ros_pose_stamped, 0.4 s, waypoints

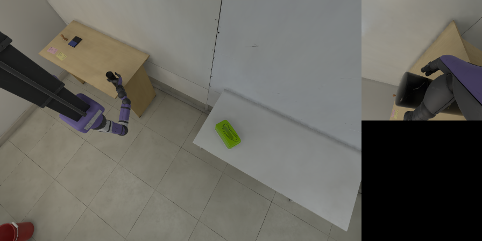R 399 -409 181, 99 4 10, 7 -95 -31, 91, tips 15 -6 122, 23 100 120, 7 101 123, -9 32 78, -18 32 71. Base. Camera -729 -21 1440, 25 -25 -94, -85 -52 -8
pose: {position: {x: 0.3995, y: -0.4091, z: 0.1811}, orientation: {x: -0.664, y: 0.091, z: -0.730, w: 0.133}}
gripper: {position: 0.0910}
thumb: {thumb_x: 0.0150, thumb_y: -0.0055, thumb_z: 0.1218}
index: {index_x: 0.0235, index_y: 0.0999, index_z: 0.1203}
middle: {middle_x: 0.0066, middle_y: 0.1010, middle_z: 0.1228}
ring: {ring_x: -0.0088, ring_y: 0.0318, ring_z: 0.0782}
little: {little_x: -0.0185, little_y: 0.0324, little_z: 0.0705}
base: {forward: 0.0000, left: 0.0000, turn_left: 0.000}

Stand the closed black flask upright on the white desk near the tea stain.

pose: {position: {x: 0.3999, y: -0.4088, z: 0.1812}, orientation: {x: -0.664, y: 0.089, z: -0.730, w: 0.136}}
gripper: {position: 0.0913}
thumb: {thumb_x: 0.0150, thumb_y: -0.0058, thumb_z: 0.1217}
index: {index_x: 0.0234, index_y: 0.1001, index_z: 0.1204}
middle: {middle_x: 0.0065, middle_y: 0.1009, middle_z: 0.1235}
ring: {ring_x: -0.0088, ring_y: 0.0316, ring_z: 0.0776}
little: {little_x: -0.0180, little_y: 0.0320, little_z: 0.0713}
base: {forward: 0.0001, left: 0.0000, turn_left: 0.000}
